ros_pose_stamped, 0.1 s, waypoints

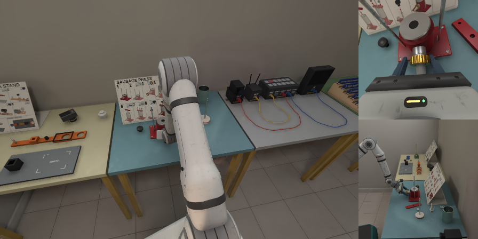R 639 -100 48, 71 -7 -70, -26 -95 -18, 58. Base. Camera -2 112 775, 66 -32 -67, -44 -90 0
pose: {position: {x: 0.6391, y: -0.0999, z: 0.0476}, orientation: {x: -0.907, y: 0.157, z: -0.388, w: 0.031}}
gripper: {position: 0.0580}
base: {forward: 0.0000, left: 0.0000, turn_left: 0.000}

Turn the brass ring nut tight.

pose: {position: {x: 0.6389, y: -0.0985, z: 0.0292}, orientation: {x: -0.908, y: 0.156, z: -0.387, w: 0.030}}
gripper: {position: 0.0585}
base: {forward: 0.0002, left: 0.0000, turn_left: 0.000}
